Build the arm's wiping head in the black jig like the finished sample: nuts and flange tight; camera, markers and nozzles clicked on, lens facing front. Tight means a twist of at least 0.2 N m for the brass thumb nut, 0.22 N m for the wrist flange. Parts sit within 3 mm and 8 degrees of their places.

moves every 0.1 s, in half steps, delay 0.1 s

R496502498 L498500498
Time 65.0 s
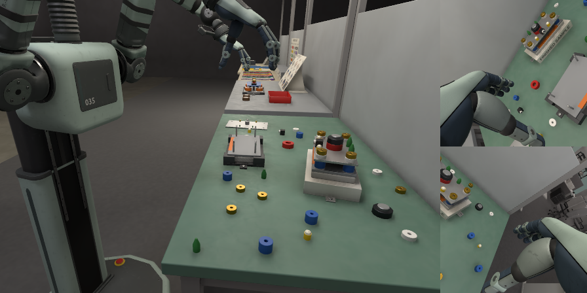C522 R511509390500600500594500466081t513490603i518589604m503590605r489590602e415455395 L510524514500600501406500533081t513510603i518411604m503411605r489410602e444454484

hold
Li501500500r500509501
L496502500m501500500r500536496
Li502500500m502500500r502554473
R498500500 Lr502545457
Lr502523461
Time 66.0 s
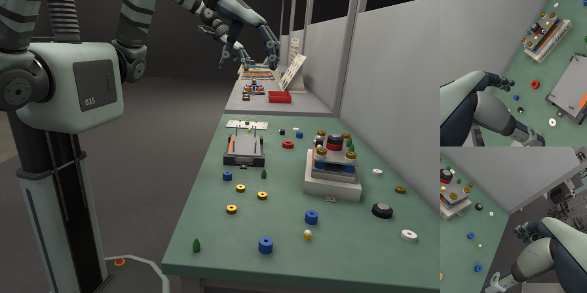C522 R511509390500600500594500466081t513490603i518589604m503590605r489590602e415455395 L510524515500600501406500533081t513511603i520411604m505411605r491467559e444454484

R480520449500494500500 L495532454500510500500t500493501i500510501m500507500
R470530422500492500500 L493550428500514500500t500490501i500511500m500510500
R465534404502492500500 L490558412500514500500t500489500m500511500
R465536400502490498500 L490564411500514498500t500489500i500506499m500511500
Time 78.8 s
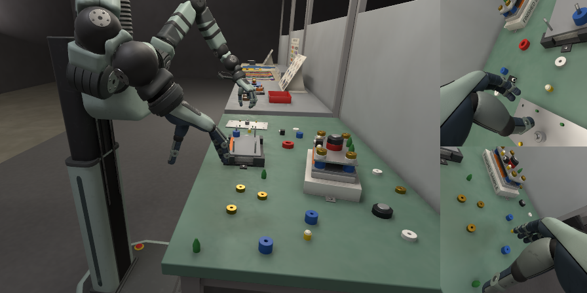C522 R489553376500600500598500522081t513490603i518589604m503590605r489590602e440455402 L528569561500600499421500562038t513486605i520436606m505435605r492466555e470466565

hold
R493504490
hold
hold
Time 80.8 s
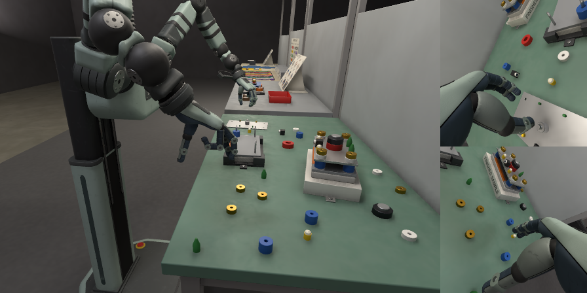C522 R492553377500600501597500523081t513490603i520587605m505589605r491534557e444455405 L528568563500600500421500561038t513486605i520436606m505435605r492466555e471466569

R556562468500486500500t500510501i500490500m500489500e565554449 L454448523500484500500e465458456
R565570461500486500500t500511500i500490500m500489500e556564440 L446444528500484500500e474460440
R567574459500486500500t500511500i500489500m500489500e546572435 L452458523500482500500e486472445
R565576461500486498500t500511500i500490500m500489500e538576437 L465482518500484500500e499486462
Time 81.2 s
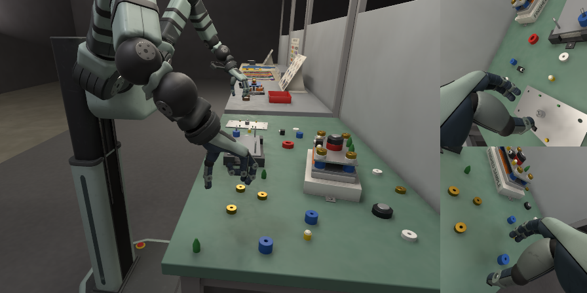C522 R504566370499600501595501532061t513502604i520574605m505577605r491534555e456466395 L518557569500600500414500551038t513486605i520436606m505435605r492466555e465459562

R564574465500486498500t500506500i500496500m500495500 L481498511500490500500e505494480
R560572468500486498500t500505500i500497500m500495500 L492502507
R546560477500486498500t500501500i500499500m500499500
R527548486500488498500t500508499i500495499m500496499r500500499
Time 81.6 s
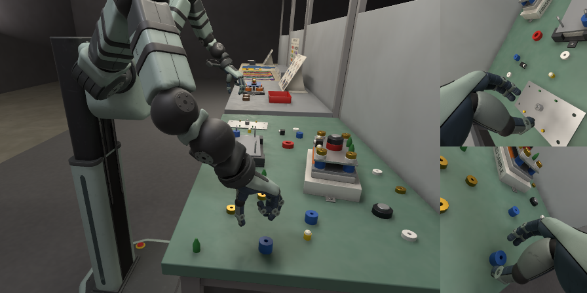C522 R517581362500600501591500541045t513510604i520567605m505569605r491534555e464483383 L515556570500600500411501546038t513486605i520436606m505435605r492466555e464457557

R510528493498492500500t499500500i500499500m500499500r500500501 L496502502
Rt500502500i500499500m500499500r500500501
Ri500502500m500499500r500500501
Rm500499500
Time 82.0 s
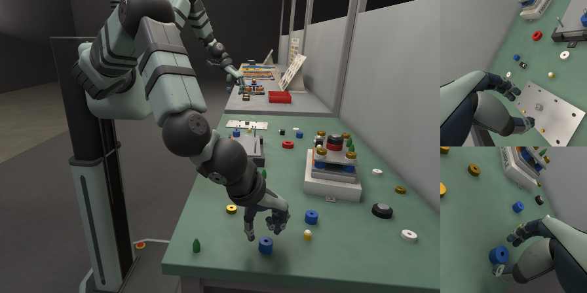C522 R519586361499600501589500546041t512512604i520565605m505567605r491534556e467491380 L515556570500600500411500546038t513486605i520436606m505435605r492466555e464457557

hold
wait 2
L498502502
hold
hold
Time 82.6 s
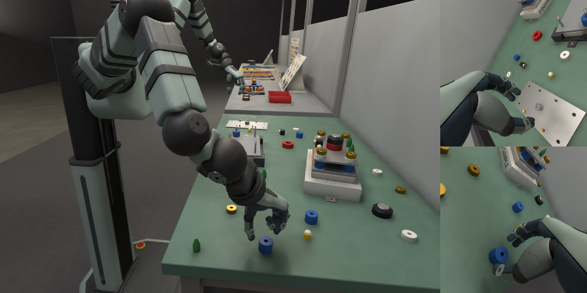C522 R519586361499600501589500546040t513513604i520566605m505566605r491534556e467491380 L515556571500600500411500546038t513486605i520436606m505435605r492466555e464457557

hold
R504510500
R508520499
R506528500
R502528502t500502500i500499500m500499500
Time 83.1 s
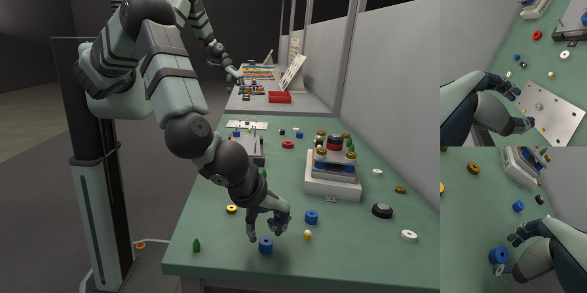C522 R520587361499600500589500546040t513513604i520566605m505566605r491534556e467492379 L515556571500600500411500546038t513486605i520436606m505435605r492466555e464457557

R500522502t500505500i500495500m500495500
R500516500t500508500i500492500m500492500 L496502502
hold
Ri500499500m500499500r500500499
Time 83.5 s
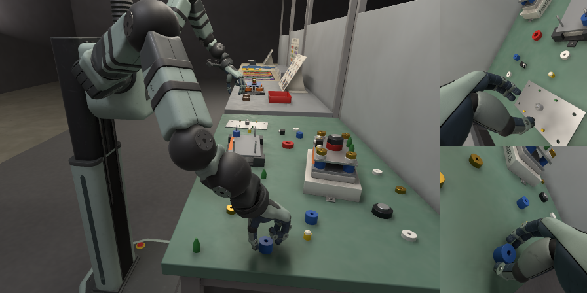C522 R521592361499600501589500546032t513517604i520562605m505562605r491534556e468496379 L515556571500600500411500546038t513486605i520436606m505435605r492466555e464457557

R498500502t500499500i501500500m500499500 L498502500
Rt500502500i500497500m500497500
Rt500503500m500495500
Rt500502500i500498500m500499500
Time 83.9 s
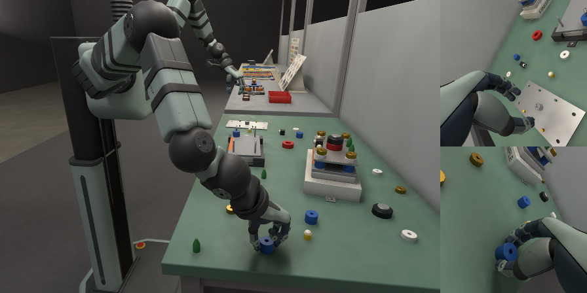C522 R521592361499600501589500546026t513520604i520559605m505559605r491534555e468496379 L515556571500600500411500546038t513486605i520436606m505435605r492466555e464457557

R498496504t500506499m500499499
R495474516t501511497i499497499m500496498r500500498
R492452535500498498500t501514496i499494498m500494497
R491448565m500494498r500500497
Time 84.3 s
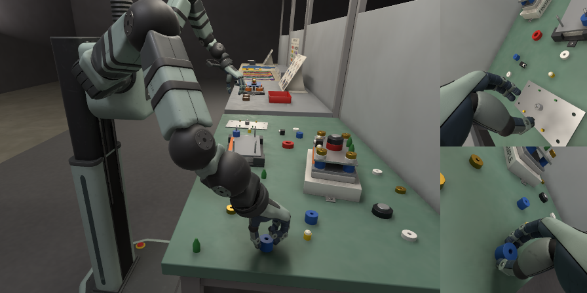C522 R521590362499600501589500546023t513522604i520558605m505557605r491534555e468494380 L515556570500600500411500546038t513486605i520436606m505435605r492466555e464457557

R486458591500496500500i499493498m500493498
R485470603m500493498r500500498
R485476605500496500500r500500498
R483480605500496500500r500500498
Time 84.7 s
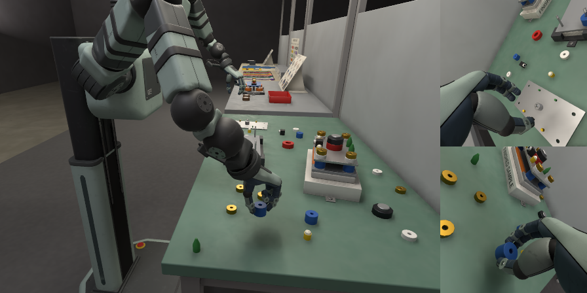C522 R519581378500600500588500548021t513523604i520557605m505557605r491534552e469481391 L515556571500600500411500546038t513486605i520436606m505435605r492466555e464457557

R483480605500496500500
R483480605502496500500t500512497r500501498
R483482607502494500500
R483482607
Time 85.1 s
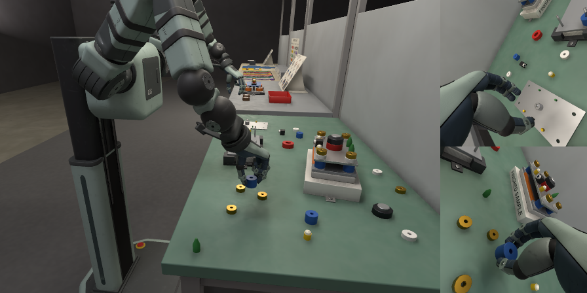C522 R516577400500600500587500550021t513523604i520557605m505557605r491534550e470471404 L515556571500600500411500546038t513486605i520436606m505435605r492466555e464457557

R485482605500496502500r500501498
R485482605500496500500
R485482605500496500500
R483482605500496500500
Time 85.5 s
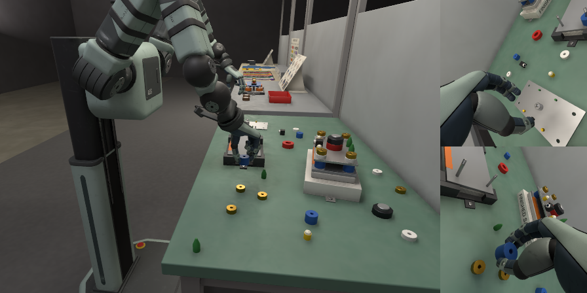C522 R514572423500600500585500553021t513523604i520557605m505557605r491535547e469465420 L515556571500600500411500546038t513486605i520436606m505435605r492466555e464457557

R483482603500496500500
R483484603502496500500e466480565
R483486603502496500500e462478537
R485490597500496500500e467480514
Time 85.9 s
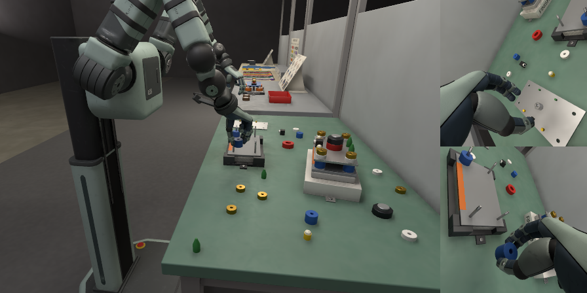C522 R511568445500600500583500555021t513523604i520557605m505556605r491535547e463461437 L515556571500600500411500546038t513486605i520436606m505435605r492466555e464457557

R486494587500496500500e480486503
R491502565502496498500e498496494
R493510541502496498500e509504489
R495512518e509506491
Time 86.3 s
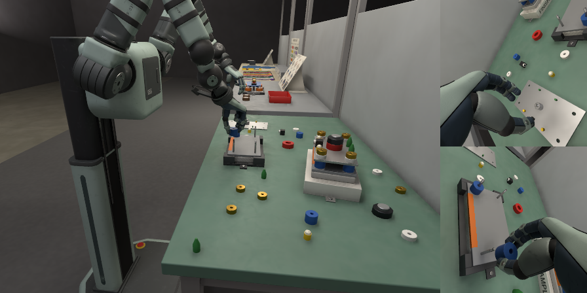C522 R509567464500600500582499557021t513523604i520557605m505556605r491535547e459458439 L515556571500600500411501546038t513486605i520436606m505435605r492466555e465457557

R498506504e504502496
Re500498498
hold
hold
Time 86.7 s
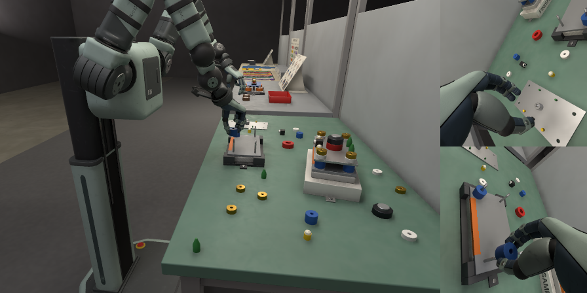C522 R509568466501600501581499558021t513523604i520557605m505556605r491535547e461459438 L515556571500600500411500546038t513486605i520436606m505435605r492466555e464457557

hold
R498502496
R498502494
hold
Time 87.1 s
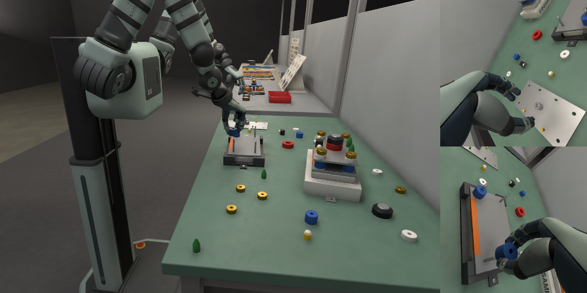C522 R509568466501600501581499558021t513523604i520557605m505556605r491535547e461459437 L515556571500600500411500546038t513486605i520436606m505435605r492466555e464457557

hold
hold
R500508498
R500514496
R500516496
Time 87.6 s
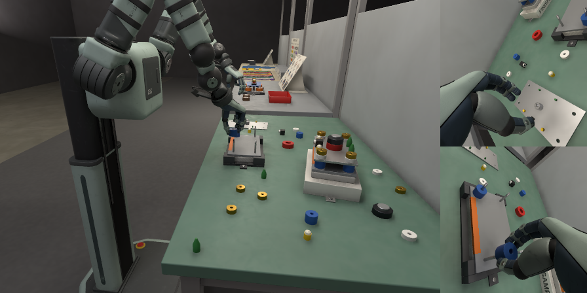C522 R509569466501600501581499558021t513523604i520557605m505556605r491535547e462459437 L515556571500600500411500546038t513486605i520436606m505435605r492466555e464457557

R500516498
R500518498
R498518498498500500500
R498512498
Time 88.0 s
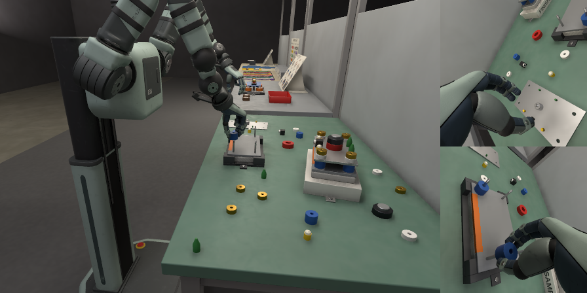C522 R509572465501600501581499558021t513523604i520557605m505556605r491535547e465461437 L515556571500600500411500546038t513486605i520436606m505435605r492466555e464457557

R496506498500500500500
hold
hold
hold
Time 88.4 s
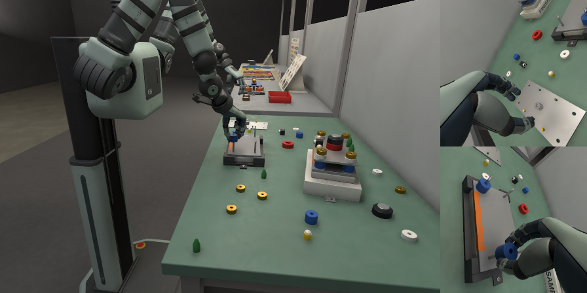C522 R509573465501600500581499558021t513523604i520557605m505557605r491535547e466462438 L515556571500600500411500546038t513486605i520436606m505435605r492466555e464457557

R498518498
R498534498
R498540498
R498536498
